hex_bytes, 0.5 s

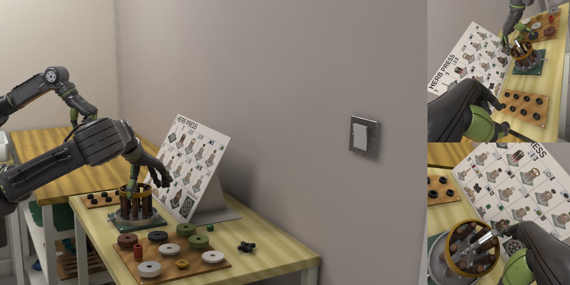R -200 511 1445, 2 100 -1, 59 -1 81, 96, tips 15 -19 119, 21 109 123, 4 114 122, -13 114 118, -29 111 98. L -437 400 1688, 0 100 0, -95 0 32, 12, tips 15 -28 124, 15 -66 126, 7 -43 74, -10 -40 66, -21 -39 60. Base. Camera 614, 0 24 97, 100 0 0

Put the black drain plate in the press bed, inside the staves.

3F0543A0A80F8416ED0008008008008008008008008008008008008008008008008067FF7FE800800800E25800800800800800800800800800800800800800800800800800800
